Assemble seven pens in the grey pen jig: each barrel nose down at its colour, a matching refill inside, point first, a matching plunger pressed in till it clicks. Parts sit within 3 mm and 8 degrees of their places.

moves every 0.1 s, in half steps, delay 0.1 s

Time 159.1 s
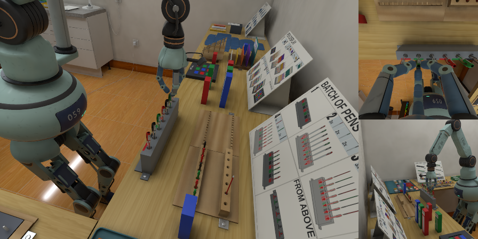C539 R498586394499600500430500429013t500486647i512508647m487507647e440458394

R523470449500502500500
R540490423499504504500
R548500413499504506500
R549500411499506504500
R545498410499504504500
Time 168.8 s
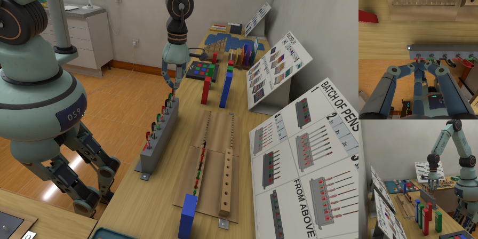C539 R500586405500600500430500428001t500492646i508505647m492504647e442459398

Rt500495500i504502500m496502500
Rt500496500i504502500m496502500
Rt500497500
Rm498501500
hold
Rt500499500
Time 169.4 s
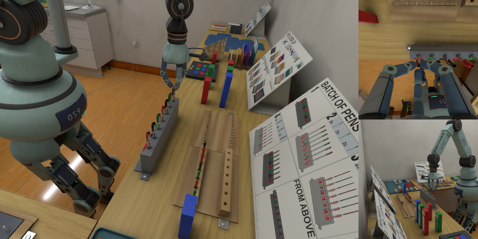C539 R500586405500600500430500428012t500486646i512507647m488507647e442459398

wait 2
R507482486500500498500t500498500i502501500m498501500
R515466466501500494500
R527472438
R538490415500504498500
R544504406498504500500
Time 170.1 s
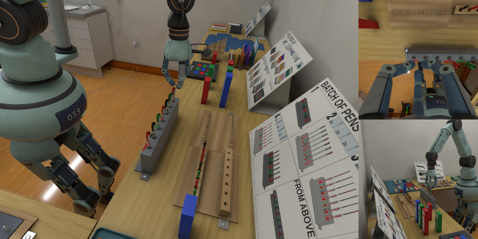C539 R503581397503600501430502428016t500484646i514508647m486508647e439457395

R544512406498504500500
R544516406498502500500
R543522404
R542530408499500502500
R541536412
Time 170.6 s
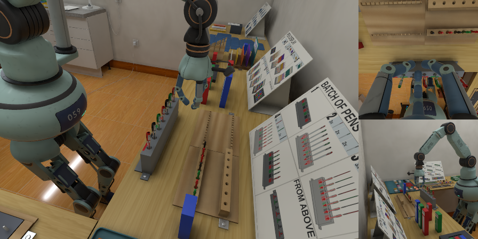C539 R515585371502600500428502430017t500484646i514508647m486508647e449465384

R538546417499496502500
R533554429
R522558454500498500500
R510550479
R504530493
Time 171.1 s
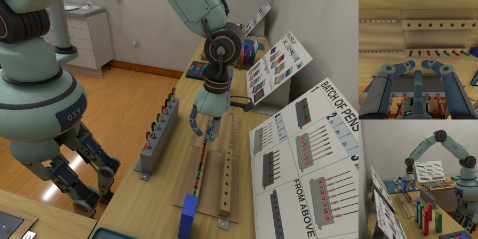C539 R524598351499600501430500429017t500484646i514508647m486508647e460480373

hold
hold
hold
hold
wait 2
R499514502
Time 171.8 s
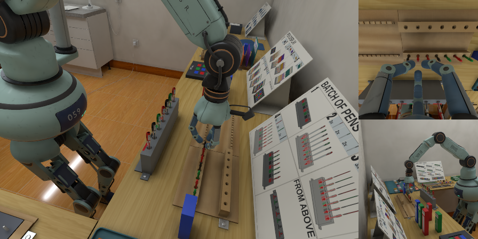C539 R525601350500600500430500429017t500484646i514508647m486508647e462483372

R499528502
R500532502
R500528502
R500526500
R500522500
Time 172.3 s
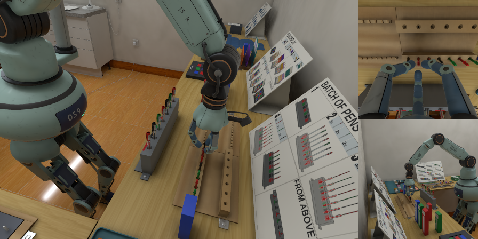C539 R525607351500600500430500429017t500484646i514508647m486508647e464486372

R500512500
hold
hold
Rt500504500i495497500m505498500
hold
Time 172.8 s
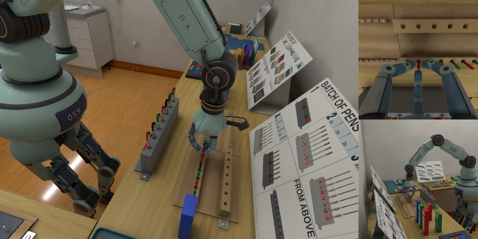C539 R525611351500600500430500429017t500484646i514508647m486508647e465488372

Rt500504501m505498500
Rt500504501i495497500m505497500
Rt500505500i495497500m505497500
Rt500506500i495497500m505497500
Rt500502499i498498499m502498499
